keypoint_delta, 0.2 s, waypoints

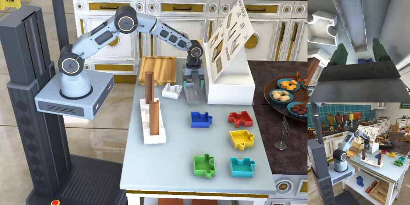R 187 979 1530, 1 100 -8, 100 -1 8, 69. Base. Camera 1909, 0 58 82, 100 0 0

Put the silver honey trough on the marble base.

R500535520505500500495500500 B500500500
